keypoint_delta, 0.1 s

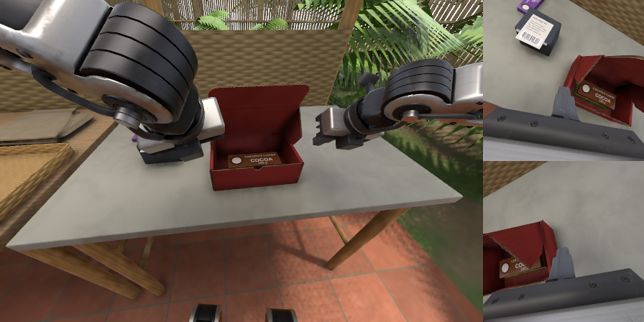R 200 236 349, -15 78 61, 99 15 5, 0. L -94 192 266, -11 77 62, 94 -11 31, 0. Base. Head 3 41. Camera 1135, 0 66 75, 100 0 0

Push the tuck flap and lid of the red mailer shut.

R517489556472507476470512477 L527447501496510486497511482 B500500500
